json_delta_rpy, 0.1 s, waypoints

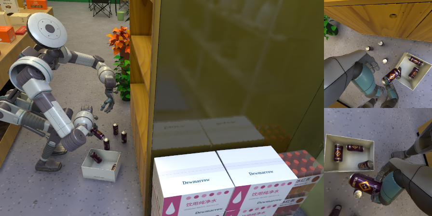R 412 28 327, 35 49 -80, -60 -54 -59, 48, tips 22 21 153, 29 89 154, 5 91 154. L 518 85 520, -51 -49 -71, -36 -62 69, 63, tips 22 -16 153, 30 -99 155, 6 -100 155. Base. Camera 804 -1531 1657, 11 82 -56, 99 -8 7

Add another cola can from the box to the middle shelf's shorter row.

{"right": {"position": {"x": -24.7, "y": 42.5, "z": 16.4}, "rotation": {"roll": -5.0, "pitch": -3.4, "yaw": 17.0}, "grip": 0.29, "thumb": {"thumb_x": 0.5, "thumb_y": 28.1, "thumb_z": -6.0}, "index": {"index_x": -0.3, "index_y": -18.3, "index_z": -4.6}, "middle": {"middle_x": 0.3, "middle_y": -9.1, "middle_z": -2.7}}, "left": {"position": {"x": -13.0, "y": 39.1, "z": -87.0}, "rotation": {"roll": 3.5, "pitch": 12.3, "yaw": 6.2}, "grip": 0.52, "thumb": {"thumb_x": -0.1, "thumb_y": -0.2, "thumb_z": 0.0}, "index": {"index_x": 0.0, "index_y": -0.7, "index_z": 0.0}, "middle": {"middle_x": 0.0, "middle_y": -0.4, "middle_z": 0.0}}, "base": {"forward": -0.2, "left": -0.2, "turn_left": 0.0}}
